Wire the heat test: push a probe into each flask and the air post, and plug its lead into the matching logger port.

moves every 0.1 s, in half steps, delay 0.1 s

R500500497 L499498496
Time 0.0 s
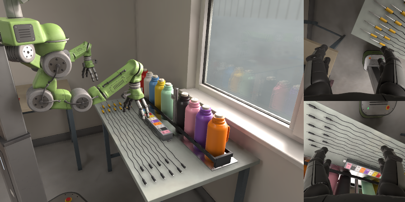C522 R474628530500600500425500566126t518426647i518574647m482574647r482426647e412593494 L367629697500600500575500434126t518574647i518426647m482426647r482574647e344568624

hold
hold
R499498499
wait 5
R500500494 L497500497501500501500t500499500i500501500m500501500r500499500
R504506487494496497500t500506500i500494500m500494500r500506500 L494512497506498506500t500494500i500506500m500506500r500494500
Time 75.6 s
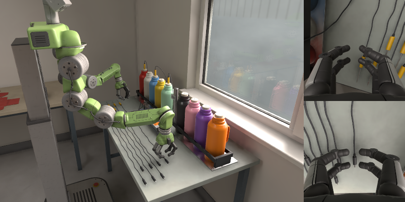C522 R513682506500600501591500542020t518482631i518518631m482518631r482482631e436622506 L437672689523597489418514444021t519519647i518482646m482482647r482518646e383615629

L467524512515518527500
L473520509512516521500
L480514505508510514500
L490506501506504509500
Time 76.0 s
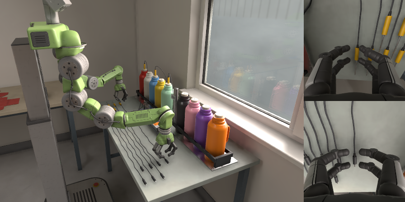C522 R513682506500600500591500542020t518482631i518518631m482518631r482482631e436622506 L429677692503600498410502456021t519519647i518482646m482482647r482518646e385616629

L496500499
hold
hold
hold
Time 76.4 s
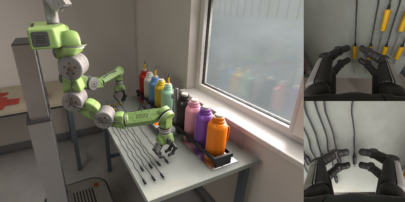C522 R513682506500600500591500542020t518482631i518518631m482518631r482482631e436622506 L428678692499600500409500458021t519519647i518482646m482482647r482518646e385617628

hold
R497500500 L500500500
L500502500
R499500501
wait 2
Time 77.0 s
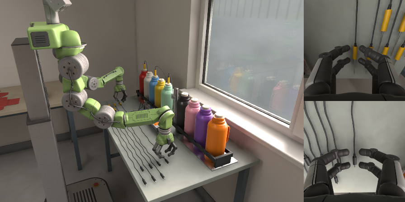C522 R513682506500600500591500542020t518482631i518518631m482518631r482482631e436622506 L428679692499600500409499458021t519519647i518482646m482482647r482518646e385617628

hold
R499512499 L496510499499502499500
R499524499500502500500 L494522497
R500526500 L497524497
R500522500 L499522499
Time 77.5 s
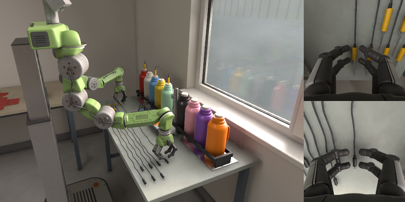C522 R513685506500600500591500542020t518482631i518518631m482518631r482482631e436623506 L428681692500600499409500459021t519519647i518482646m482482647r482518646e385618628

R497520500 L499520499
R497516500 L497516497
R499508499 L497508497
R499502499 L499502499
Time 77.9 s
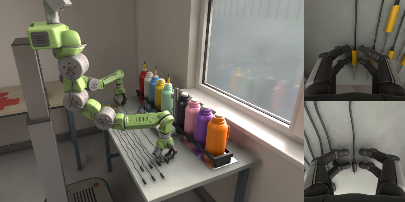C522 R513690506500600500591500541020t518482631i518518631m482518631r482482631e436624506 L428686692500600499409500459021t519519647i518482646m482482647r482518646e385619628

hold
Lm500499500
Lt499499500
hold
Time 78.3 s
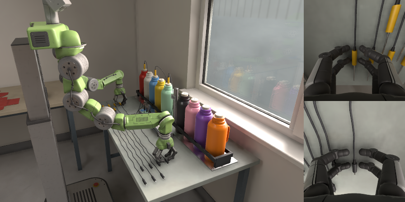C522 R513690506500600500591500541020t518482630i518518630m482518631r482482631e436624506 L428686692500600500409500459021t519519647i518482646m482482646r482518646e385619628

Rt500502500i500497500m500497500r500503500 Lt500497500i500502500m500502500r500498500
Rt500504500i500495500m500495500r500505500 Lt500495500i500504500m500504500r500496500
Lt500495500
Rt500504500i500495500m500495500r500505500 Lt500495500i500504500m500504500r500496500
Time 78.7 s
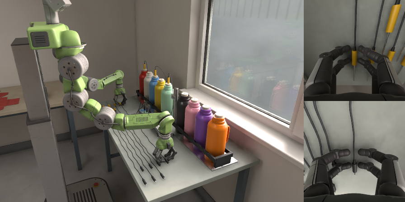C522 R513690506500600500591500541014t518485630i518515630m482515630r482485630e436624506 L428686692500600500409500459015t518515647i518484646m482484646r482516646e385619628

Rt500503500i500495500m500495500r500505500 Lt500495500i500504500m500504500r500496500
Rt500503500i500495500m500500501r500500501 Lt500495500i500504500m500504500r500496500
Rt500503500i500495500m500501500r500499500 Lt500495500i500505500m500499500r500501500
Rt500504500i500495500 Lt500495500i500505500m500499500r500501500
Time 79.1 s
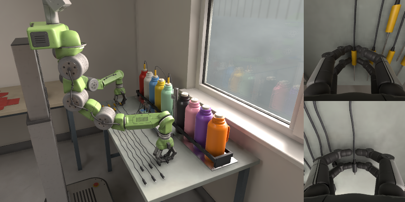C522 R513690506500600500591500541005t518489630i518509630m482512631r482488631e436624506 L428685692500600500409500459005t518509647i518488646m482487647r482514647e385619628

Rt500504500i500495500 Lt500499500i500501500m500502500r500498500
Rt500504500i500495500 Lt500496498i500506498m500507498r500493498
Rt500504500i500495500 Lt500493496i500510495m500512496r500488496
Rt500500499i500499500 Lr500490496
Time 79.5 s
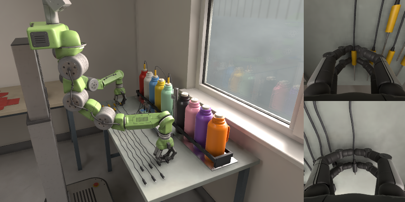C522 R513690506500600500591500541000t518491631i518506631m482513631r482487631e436624506 L428685692500600500409500459003t518508647i518489647m482487647r482513647e385619628

Rt500508494i500486491m500486493r500514493 Lt500493497i500510496m500511496r500489496
R497504500t500517486i500475479m500475482r500525482
Rt500522481i500469470m500469473r500531473
Ri500470471m500471475r500530474
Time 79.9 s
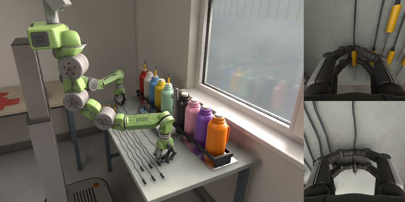C522 R513690506500600500591500541000t518493629i518505630m482510629r482489629e436624506 L428686692500600500409500459002t518507646i518490646m482488646r482513646e385619628

Rt500520484i500471473m500471476r500529476
Ri500471474m500471477r500529477
hold
hold
Ri500470473
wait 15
R499478499 L499480499
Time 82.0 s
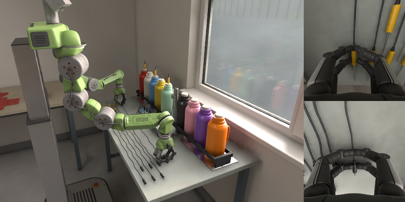C522 R513690506500600500591500541000t519494629i518504629m482510628r482490628e436624506 L428686692500600500409500459002t518507646i518490646m482488646r482512646e385619628

R499456504503500500500 L501456496499500499500
R497444525514504503500 L514434486492496491500
R495444549525508506500 L529426472483492483500
R495454566532510505500 L540436461478490477500
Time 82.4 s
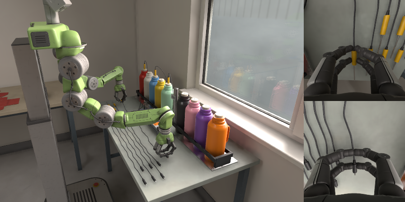C522 R513681510499600507592498540000t519494629i518504630m482510628r482490628e436622506 L430676690505600496410502457002t518507646i518490646m482487647r482512646e385616628

R493470573537510506500 L547452457474488475500
R494476575539510506500 L550460454471486475500
R496478576538510505500 L550462454471486473500
R494478575538510505500 L549460453471488473500
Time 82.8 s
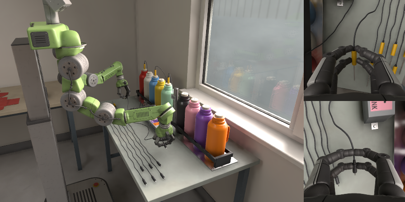C522 R512674527497595532595492531000t519494629i518504630m482510628r482490628e437618506 L441665680523595479415509448002t518507646i518490646m482487647r482512646e385611629

R493476573539510506500 L548458454472488474500
R496472571541510505500 L547456457472486474500
R496472568540512504500 L546452461472486471500e496502499
R496470565538512505500e494510500 L544446465472486471500e496500499
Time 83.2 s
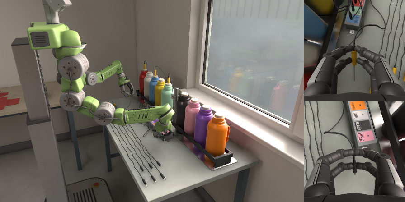C522 R511668543497582557597489521000t519494629i518504630m482510628r482490628e436617507 L453656671543583465423514438002t518507646i518490646m482487647r482512646e384608628

R497466564539510506500e496502501 L543440467471488473500e497500500
R500462558538510505500 L542434471472488474500
R500464555538510505500 L537432475474488473500
R502460554540510504500 L536422479474486473500
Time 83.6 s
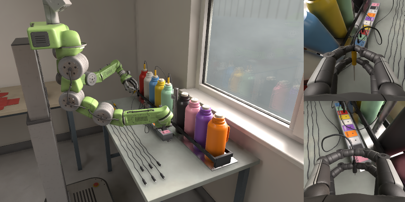C522 R511661557499563578599489510000t519494629i518504630m482510628r482490628e435618507 L463642664562564455432515428002t518507646i518490646m482487647r482512646e383608627

R502456551538510505500 L534414484472486474500
R502454548538510505500 L531408489472488474500
R502452548538512505500 L528406492474488473500
R503452547538512505500 L528404492474488473500
